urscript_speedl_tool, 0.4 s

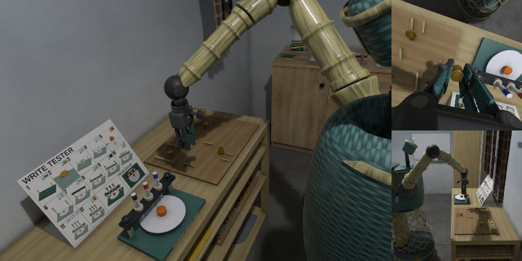R -114 592 876, 0 100 0, -52 0 -86, 23. Base. Camera 794, -7 53 85, 99 13 0

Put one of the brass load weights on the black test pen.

speedl(in_tool([-0.029, 0.234, -0.035, 0.00, 0.00, 0.00]), a=5)
rq_move(255)
set_base([0.000, 0.000, 0.000])
